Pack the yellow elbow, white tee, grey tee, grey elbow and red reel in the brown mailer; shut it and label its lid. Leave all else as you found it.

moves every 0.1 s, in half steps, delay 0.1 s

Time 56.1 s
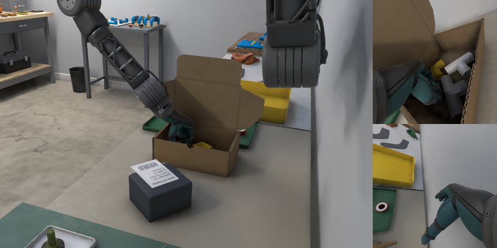C524 R586556493489599494578513561096t515488623i521606624m504606625r487607622e549533398 L502627491500600500414500449013t515475624i515438625m507455563r490457556e421519514

hold
Lt501487497i502511497
Lt500496499i500504499
Lt500501500i500499500
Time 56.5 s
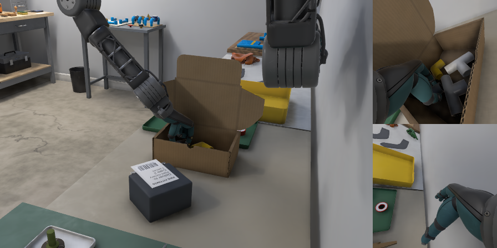C524 R586556493489599494578513561096t515488623i521606624m504606625r487607622e549533398 L502627491500600500414500449015t515475624i515437626m507455563r490457556e421519514

Lt500503500i500497500
Lt500505500i500496500
Lt500507500i500490499m500502503r500502504
Lt500503500i500493499m500501504r500501505
Lt500499500i500496500m499502507r500501505
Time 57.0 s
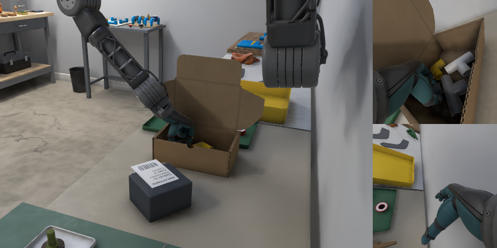C524 R586556493489599494578513561096t515488623i521606624m504606625r487607622e549533397 L502627491500600500414500449024t515481624i515429625m507456565r490458558e421519514

L500496500m499501507r500501506
L500474500m500500506r500501505
L500446500r500501504e479482522
L497424492e472474523
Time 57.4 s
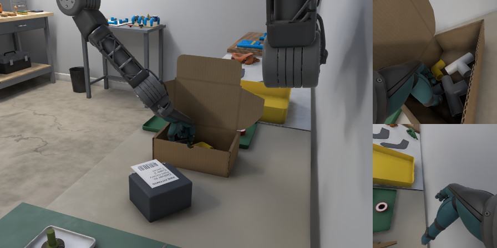C524 R586556493489599494578513561096t515488623i521606624m504606625r487607622e549533397 L502625491500600500414500449022t515479624i515427626m506457572r490459564e420518515

L494416483m500500501e469472518
L492426476e473474509
L494442478e481482503
L496468488501498498500
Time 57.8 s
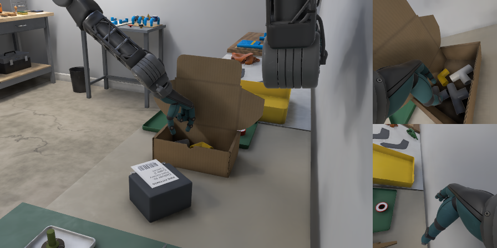C524 R586556493489599494578513561096t515488623i521606624m504606625r487607622e549534398 L501607487500600500414500449022t515479624i515427626m507457574r490460566e413512519

hold
L500500500500500500500
hold
hold
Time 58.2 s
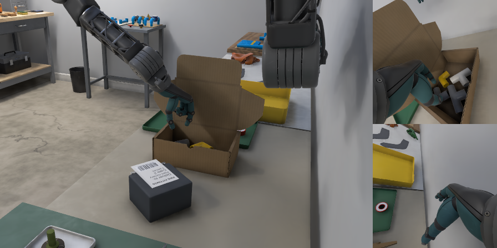C524 R586556493489599494578513561096t515488623i521606624m504606625r487607622e549534398 L500605486500600500414500449022t515479624i515427626m507457574r490460566e412511519

L474496507500506500500t500506500i500494500
L444490512500510500500t500518500i500482500
L415484520497516501500t500520500i500480500
L405480523497518501500
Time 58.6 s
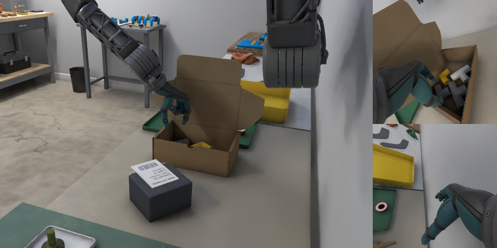C524 R586556493489599494578513561096t515488623i521606624m504606625r487607622e549534398 L495604487500600500412500452033t515486625i515420626m507457574r490460566e410507522

L399478527498520499500
L397478528498520499500
L397478528499520502500
L398476531499522502500
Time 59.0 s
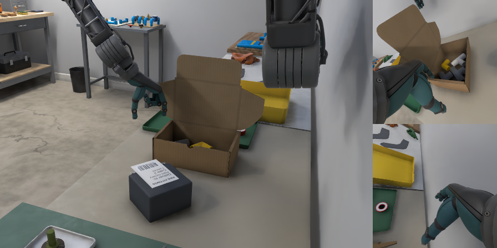C524 R586556493489599494578513561096t515488623i521606624m504606625r487607622e549534398 L474599493500600498406500465054t515500624i515406626m507457574r490460566e404491536

L400476531500522500500
L400476536500520500500
L403474539497520501500e532442562
L407470545497522501500e542444564
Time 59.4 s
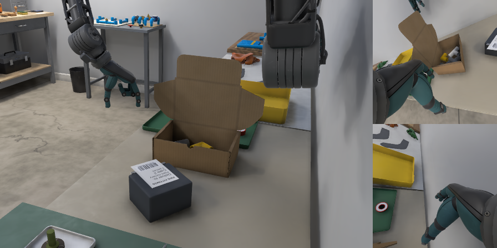C524 R586556493489599494578513561096t515488623i521606624m504606625r487607622e549534398 L452594500499600498402499480054t515500624i515406626m507457574r490460566e406476549

L418468560500522500500
L436468570500522500500
L483472577499524502500
L532480581499524502500
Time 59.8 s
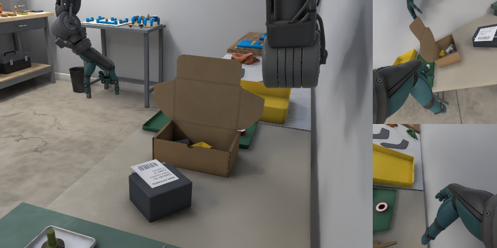C524 R586556493489599494578513561096t515488623i521606624m504606625r487607622e549534398 L435588512499600498400499496054t515500624i515406626m507457574r490460566e415463562

L574492570500524500500
L592502551500524500500
L600510535500522500500
L605514528500522500500
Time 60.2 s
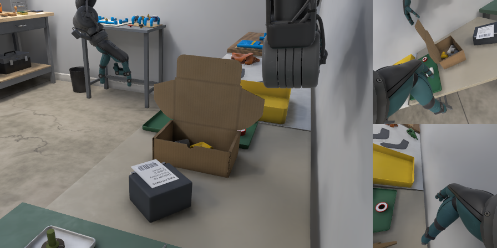C524 R586556493489599494578513561096t515488623i521606624m504606625r487607622e549534398 L447585526498600498401498515054t515500624i515406626m507457574r490460566e423454568

L607518523500522500500
L606520520500522500500
L606520516500524500500
L605522511500524500500
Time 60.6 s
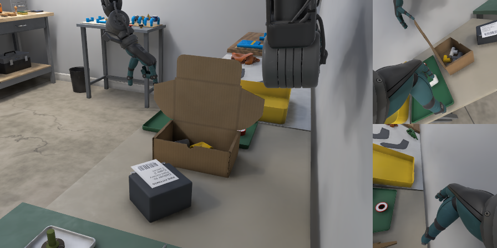C524 R586556493489599494578513561096t515488623i521606624m504606625r487607622e549534398 L469589531497600498405498531054t515500624i515406626m507457574r490460566e422458567

L606526509501524498500e473586464
L605526507501524498500
L601528505500522500500
L605530507502522501500
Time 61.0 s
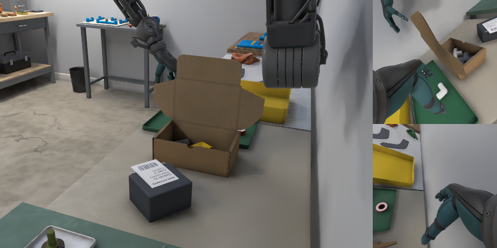C524 R586556493489599494578513561096t515488623i521606624m504606625r487607622e549534398 L492594533498600499412499547054t515500624i515406626m507457574r490460566e417476560

L604532502500524500500
L603532500500524500500
L602532497501524498500
L603534495501526498500
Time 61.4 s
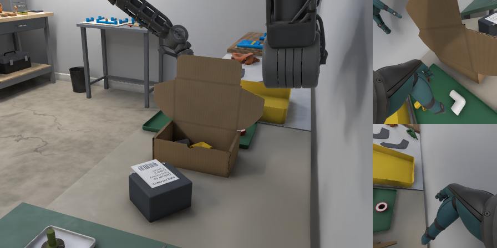C524 R586556493489599494578513561096t515488623i521606624m504606625r487607622e549534398 L514600534498600499421498562054t515500624i515406626m507457574r490460566e426499553

L602534493501526498500
L602536493501524498500
L600538492500524500500
L596536490500524500500
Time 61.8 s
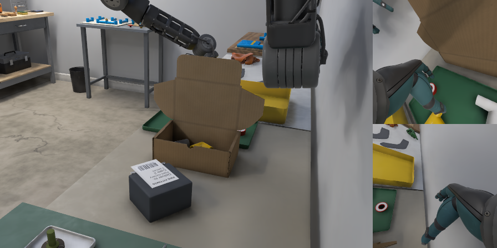C524 R586556493489599494578513561096t515488623i521606624m504606625r487607622e549534398 L536608533499600500434499576054t515500624i515406626m507457574r490460566e446515548

L581530491501520498500
L558524495501516498500
L531514497
hold
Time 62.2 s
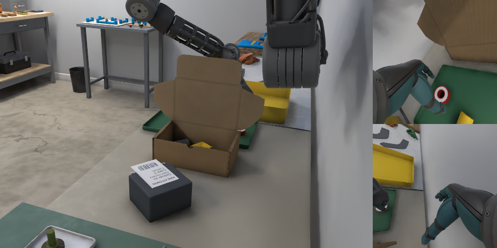C524 R586556493489599494578513561096t515488623i521606624m504606625r487607622e549534398 L553614531500600500447500585054t515500624i515406626m507457574r490460566e467521543

hold
L497500501500500500500
hold
L499504502t500494500i500504500
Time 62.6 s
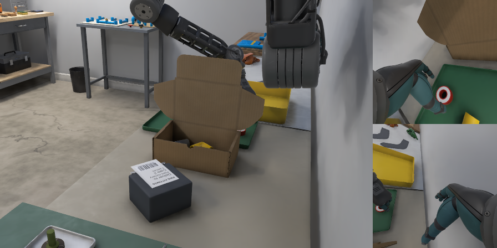C524 R586556493489599494578513561096t515488623i521606624m504606625r487607622e549534398 L555615530500600500448500585054t515500624i515406626m507457574r490460566e469522543

L499518502
L499534504t500494500i500504500
L499540502t500495500i500504500
L499540504t500495500i500504500
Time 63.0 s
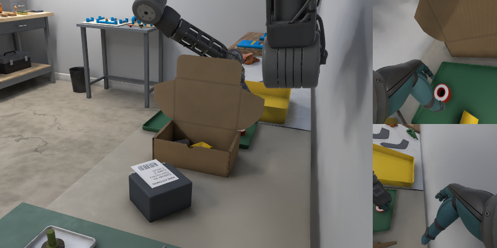C524 R586556493489599494578513561096t515488623i521606624m504606625r487607622e549534398 L555620531500600500448500585046t515494624i515411626m507457574r490460566e471523541

L499536502t500495500i500504500
L500530500t500496500i500504500
L500518500t500496500i500504500
Lt500497500i500504500
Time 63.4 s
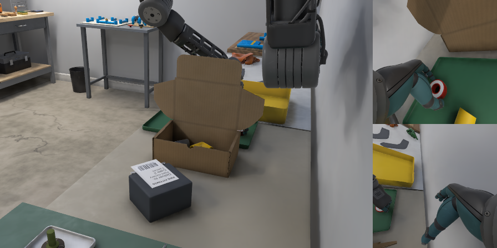C524 R586556493489599494578513561096t515488623i521606624m504606625r487607622e549534398 L555627531500600500448500585036t515488624i515417626m507457574r490460566e477524537

Lt500497500i500505500
Lt500497500i500504500
Lt500501500i500500499
Lt500495500i500505500r500500499
